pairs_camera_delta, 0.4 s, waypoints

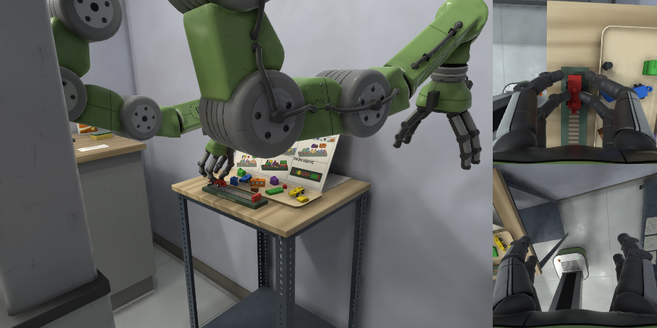R 404 -31 710, 7 90 43, 56 32 -76, 126, tips 18 -74 147, 18 74 147, -18 74 147, -18 -74 147. L -104 34 1077, -24 82 52, 70 -22 68, 30, tips 18 23 147, 18 -23 147, -18 -14 144, -18 14 144. Base. Camera 389, -4 -96 -28

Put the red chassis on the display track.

R: position x=+0 y=+0 z=+0 | L: position x=+1 y=+5 z=+2 rotation rx=+0.1 ry=+0.0 rz=+0.0 thumb thumb_x=+0 thumb_y=+1 thumb_z=+0 index index_x=+0 index_y=+0 index_z=+0 middle middle_x=+0 middle_y=+16 middle_z=-7 ring ring_x=+0 ring_y=-15 ring_z=-7 | base forward=+0 left=+0 turn_left=+0.0
